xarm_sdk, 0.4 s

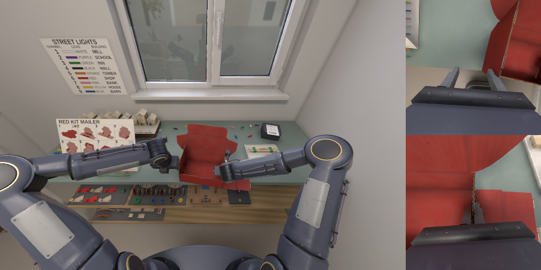R 513 -116 760, 59 -5 -80, -5 -100 2, 4. L 458 161 861, 37 1 -93, -1 -100 -1, 67. Base. Head 0 40. Camera 56 1 1411, 76 0 -64, 0 -100 0
right.set_servo_cartesian([513.4, -116.1, 759.7, 178.8, -36.5, -2.3])
right.set_gripper_position(35)
left.set_servo_cartesian([457.8, 160.6, 861.0, -179.1, -21.4, -1.0])
left.set_gripper_position(515)
base.move(0.0, 0.0, 0.0)
head.move(-0.1, 40.1)

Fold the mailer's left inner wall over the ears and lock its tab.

right.set_servo_cartesian([512.2, -111.8, 755.0, 179.9, -37.8, -0.2])
right.set_gripper_position(0)
left.set_servo_cartesian([466.5, 116.1, 841.2, -179.6, -12.7, -0.4])
left.set_gripper_position(538)
